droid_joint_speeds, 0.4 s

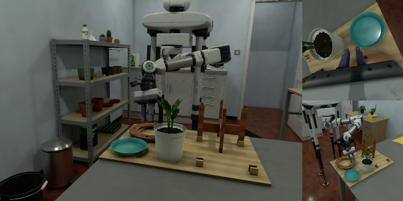R joints -58 100 98 121 -65 -73 124, 760 17 127, 47 13 -87, -17 -96 -23, 19. Torso joints 606. Camera 1553 271 390, -93 -28 -22, -29 96 2

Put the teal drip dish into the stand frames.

[0.69, -0.13, 0.16, -0.34, 0.11, -0.18, -0.15, 0.82, 0.000]
